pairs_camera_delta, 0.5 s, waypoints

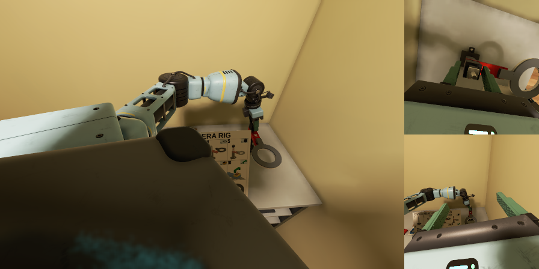R 297 -2 43, -2 -63 77, 98 -17 -12, 110. L 261 -48 680, 29 68 67, 9 68 -73, 48. Base. Head 57 43. Camera 1400, 0 -73 -69

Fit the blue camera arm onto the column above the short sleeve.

R: position x=+0 y=+0 z=+0 | L: position x=-10 y=-24 z=-21 | base forward=+0 left=+0 turn_left=+0.0 | head pan=-0.1 tilt=+0.0
